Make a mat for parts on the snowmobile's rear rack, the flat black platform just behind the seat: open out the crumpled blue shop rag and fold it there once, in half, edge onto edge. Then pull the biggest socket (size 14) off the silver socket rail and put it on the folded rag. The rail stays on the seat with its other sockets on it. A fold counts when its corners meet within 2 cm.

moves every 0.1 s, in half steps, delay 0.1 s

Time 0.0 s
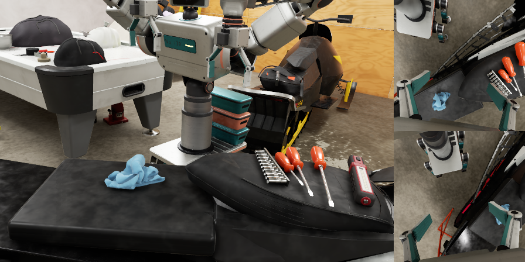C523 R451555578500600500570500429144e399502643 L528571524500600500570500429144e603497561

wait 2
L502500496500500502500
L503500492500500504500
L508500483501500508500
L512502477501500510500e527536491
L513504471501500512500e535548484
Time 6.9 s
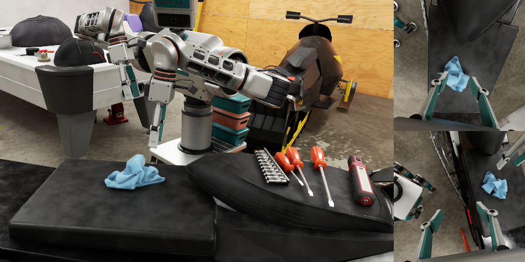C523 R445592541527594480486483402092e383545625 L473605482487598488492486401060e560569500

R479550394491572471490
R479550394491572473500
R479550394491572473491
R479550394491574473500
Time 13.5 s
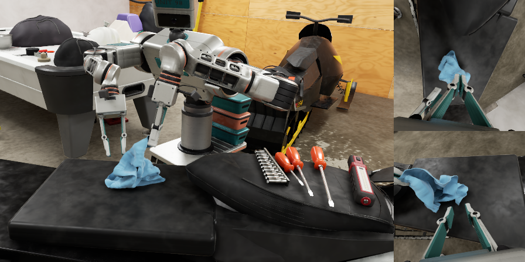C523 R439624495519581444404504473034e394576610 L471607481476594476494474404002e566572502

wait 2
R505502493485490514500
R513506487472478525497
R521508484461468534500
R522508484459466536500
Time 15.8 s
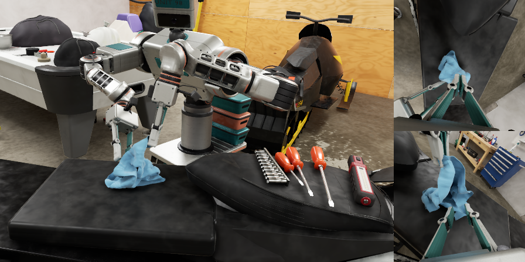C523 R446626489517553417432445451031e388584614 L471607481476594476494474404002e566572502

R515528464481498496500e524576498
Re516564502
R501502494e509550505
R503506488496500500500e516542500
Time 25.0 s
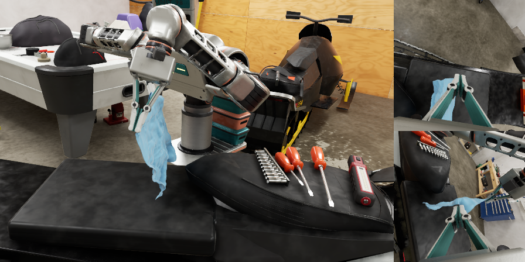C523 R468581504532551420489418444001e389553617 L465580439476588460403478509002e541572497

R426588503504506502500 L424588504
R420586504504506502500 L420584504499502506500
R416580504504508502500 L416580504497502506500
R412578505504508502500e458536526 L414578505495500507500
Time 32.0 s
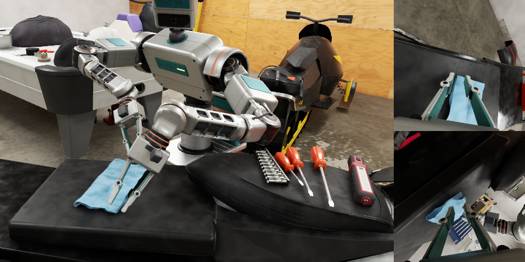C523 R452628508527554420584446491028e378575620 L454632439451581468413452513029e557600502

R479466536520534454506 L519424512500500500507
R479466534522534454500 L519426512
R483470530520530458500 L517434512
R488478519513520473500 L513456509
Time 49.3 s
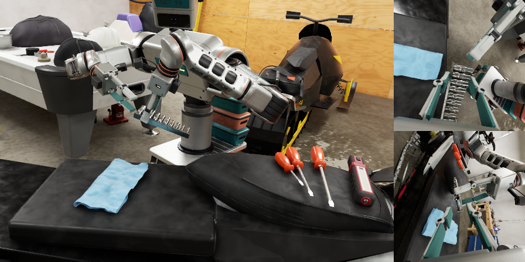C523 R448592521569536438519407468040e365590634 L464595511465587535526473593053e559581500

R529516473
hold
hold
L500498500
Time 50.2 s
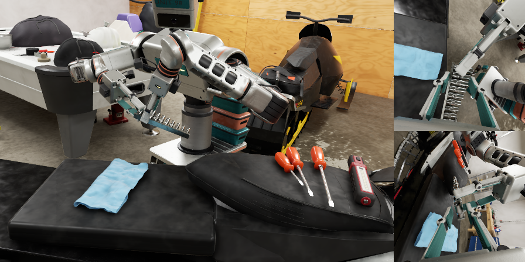C523 R455596515569536437519407468026e371592628 L464595511465587535526473593053e559581500

hold
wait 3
R500498502
R503496512
R506492521
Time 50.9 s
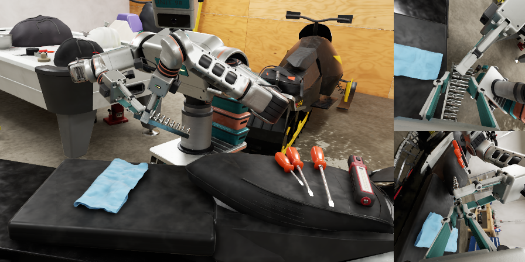C523 R455596515569536437519407467018e371592628 L464595511465587535526473593053e559581500

R509490531
R514488541
R517484553
R516484555
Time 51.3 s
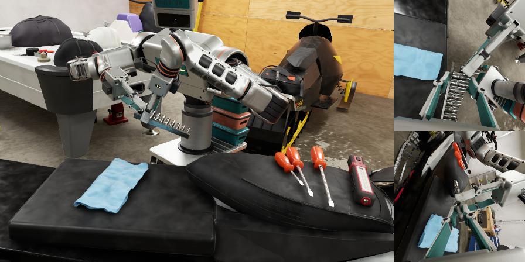C523 R457595520569536437519407468018e369591630 L464595511465587535526473593053e559581500

R512486543
R509492525
hold
hold
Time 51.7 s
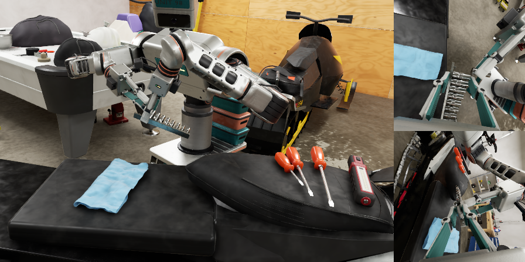C523 R458593526569536437519407468017e365589634 L464595511464587535526473593053e559581500

hold
hold
hold
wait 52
R495510488513512489500 L536498478499480494500
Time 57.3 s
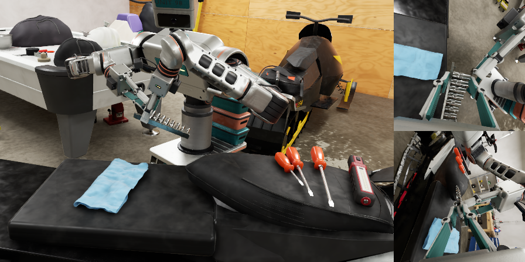C523 R458593526569536438519407467017e365589634 L464595511465587535526473593053e559581500

R491522475526522475500 L572498459501458490500
R490532465537532464500 L603498440501442488500
R490534463540534462500 L610498439503438488500
R488536463540536462500 L608498437503438486500
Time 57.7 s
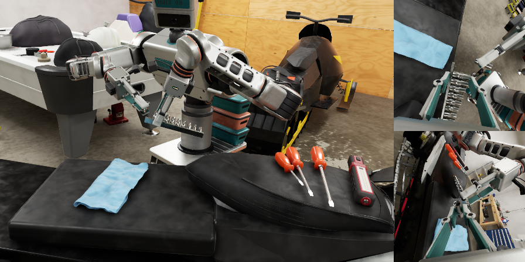C523 R457597522566536434501412453017e366591633 L476595504461588527502472596053e570580503

R488534461540536462500 L608498437503438486500
R490534463540536462500 L610496437503438486500
R488534463540536460500 L610498439503440486500
R488534463540534460500 L610498439502440484500
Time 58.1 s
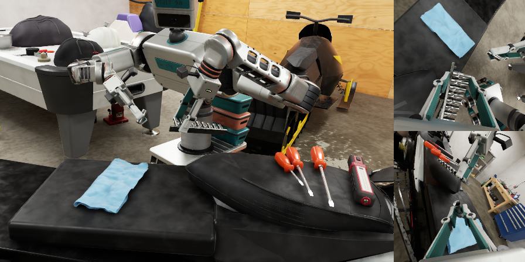C523 R455603516561538430471429436017e369594631 L494595494460590514466471589053e587576512

R488534461540534462500 L610500437502438484500
R488536461540534462500 L610500437502438484500
R488536463540536462500 L610500437503438486500
R488534465540536462500 L610500439503438486500e536492535
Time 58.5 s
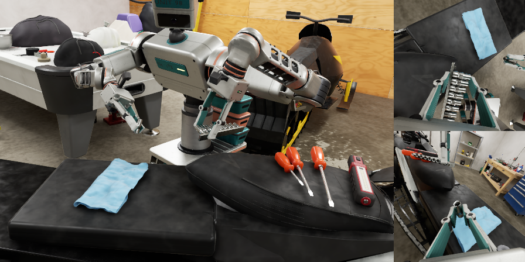C523 R453609509556542428444455430017e373598627 L513596483465594501434474570053e598574521

R490534465540536462500 L610500439503438486500e529498529
R495532466540536462500 L610500439503438486500e523494526
R497536468539534464500 L610500439503438486500e518494520
R504554461527524473500 L610500439503438486500
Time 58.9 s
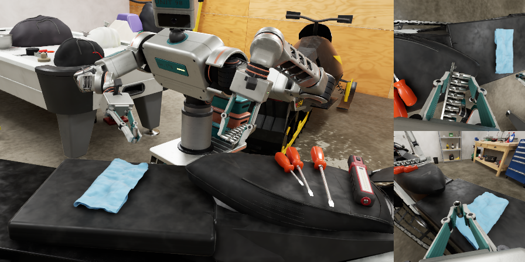C523 R452614503551547428423487437017e378600624 L532596472473596491411479541053e604573527

R511570453 L608498439503438486500
R518576456506506495500 L605502441503438486500
R517570466 L597510446503440486500
R510556481 L582528454501450488500
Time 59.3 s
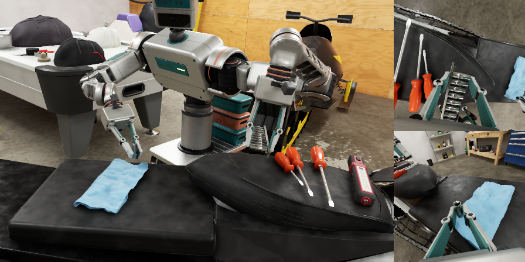C523 R454626496549550429418500443017e386605619 L550597462485598485401486506053e607571530

R505544491 L563548466501464492500
R502536498 L534574479502480496500
R500532500 L511586491
R500522502 L498576500e509508511
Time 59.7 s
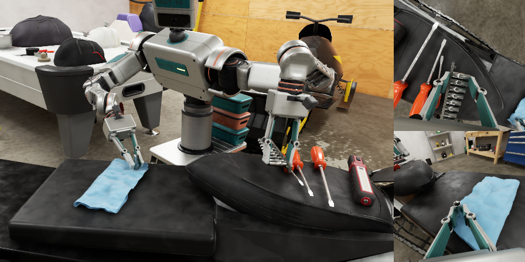C523 R455634494549550428417500444017e390609618 L560606456493598483402490485053e608570532

L494552503
L496526502
hold
hold
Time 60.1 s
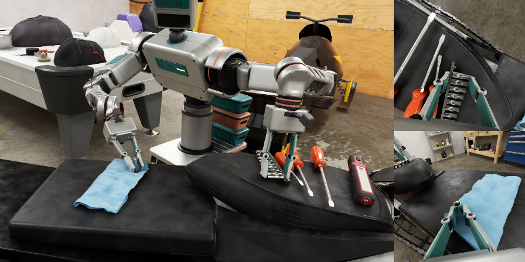C523 R455636494549550428417500444017e390611619 L559615456493598484402491485053e610572534

hold
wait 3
L498502500
hold
hold
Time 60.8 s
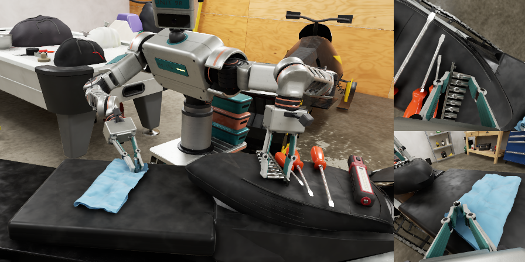C523 R455636494549550428417500444017e390611619 L559615456493598484401491486053e610572534

hold
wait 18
R500484500 L500502500500500500513
R502468502
R513466509
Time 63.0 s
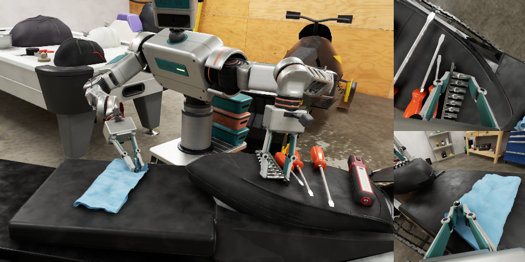C523 R455635494549550428417500444017e390610619 L559615456493598484401491486053e610572534

R524478516 L500494500
R524500516 L504466500
R515516511 L506436499
R507528505500498498500 L508414499
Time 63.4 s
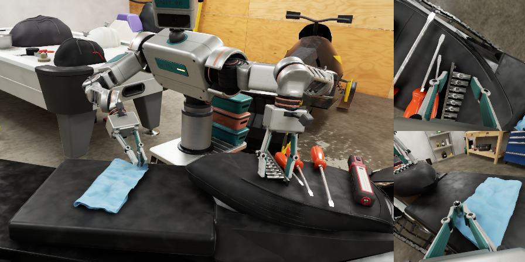C523 R458631496549550428417499444017e389609618 L559614456493598484401491486066e610571534

R504528504 L508406499
R502520502 L508404499
R500510500500500500500 L508408499
L506436499
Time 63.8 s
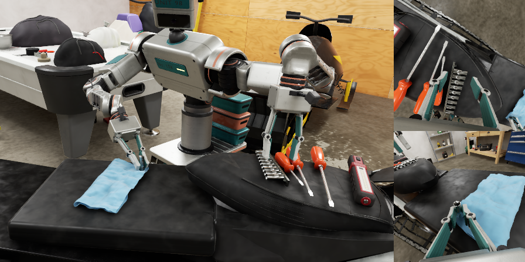C523 R459636497550549429418500443017e390611619 L561598456493598484401491486066e607570530

L504468498
L502492498
hold
hold
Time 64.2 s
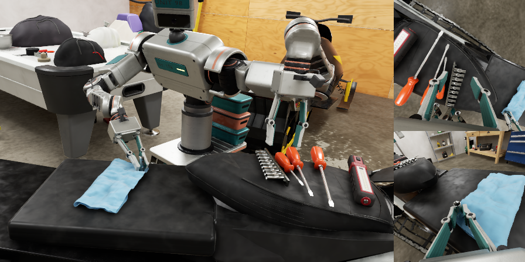C523 R459636497549550429418500443017e390612619 L562590455493598484401491486066e604570527

hold
hold
L500500502
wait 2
L500500502
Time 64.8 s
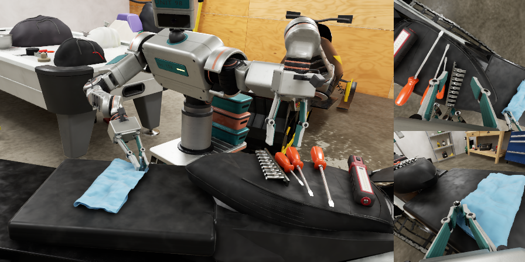C523 R459636497549550428418500443017e390612619 L562590456493598484401491486066e604570527

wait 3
R500502500
R500504500500500500520
hold
hold
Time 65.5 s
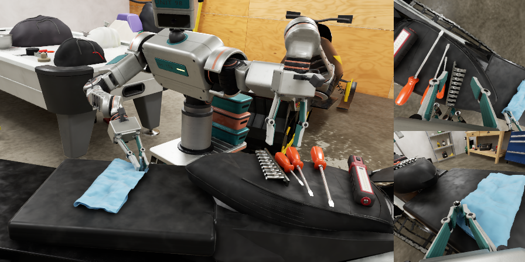C523 R459636497549550428418500443017e390612619 L562590456493598484401491486066e604570527

hold
R500500500
hold
hold
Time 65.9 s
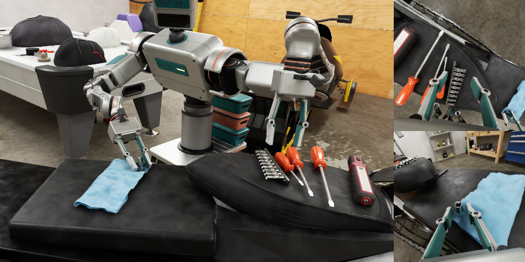C523 R459636497549549428418500443038e390612619 L562590456493598484401491486066e604570527

hold
R498498502
R489490515
R479478530
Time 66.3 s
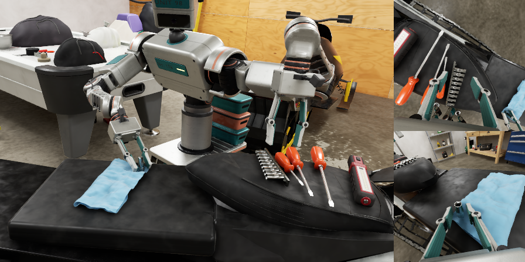C523 R459636497549549429418500443038e390612619 L562590456493598484401491486066e604570527

R472470541
R468464543500500500505
R468452545
R467434548500500500511
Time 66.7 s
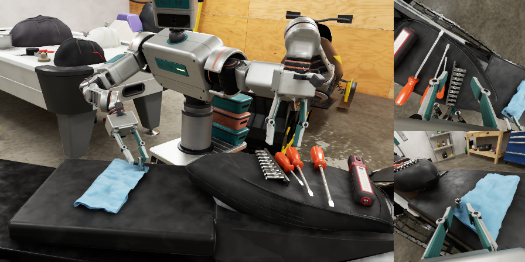C523 R455632503549549428418500443038e383611624 L562590456493598484401491486066e604570527

R467418550
R471412547
R479434532
R490466517
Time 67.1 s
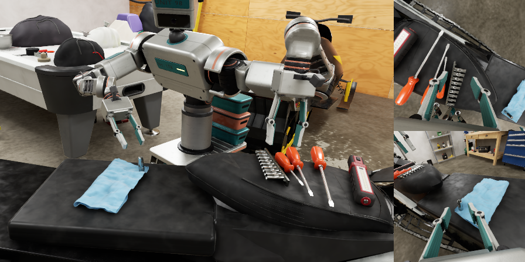C523 R449619511549549428417500444049e375605629 L562590456493598484401491486066e604570527

R496490504
hold
hold
hold
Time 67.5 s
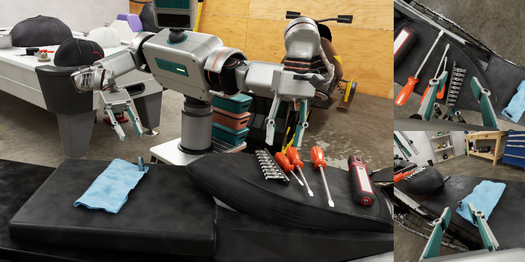C523 R448615513549549428417500444049e372603630 L562590456493598484401491486066e604570527

L500500500
hold
hold
hold
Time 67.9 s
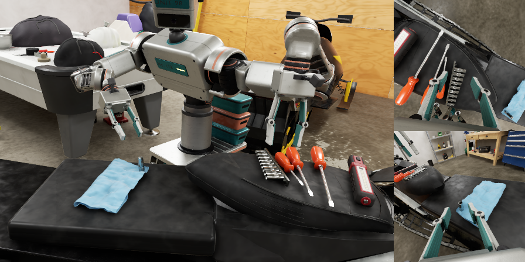C523 R448615513549549428418500443049e373603630 L562590456493598484401491486066e604570527

hold
hold
hold
hold
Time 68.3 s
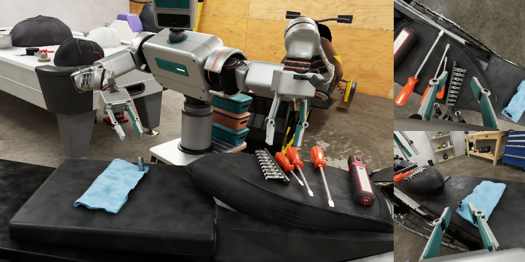C523 R448615513549549428418500443049e373603630 L562590456493598484401491486066e604570527

done
